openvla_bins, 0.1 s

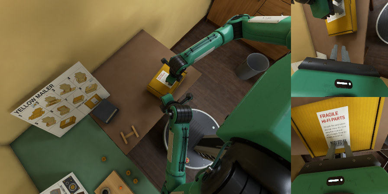R 171 -97 868, 6 29 95, 60 -77 20, 30. L 94 16 737, -22 -24 94, 41 86 32, 14. Base. Camera 1694, -6 -30 -95

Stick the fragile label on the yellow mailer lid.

127 125 118 128 128 128 70 128 128 128 128 128 128 33 128 128 128
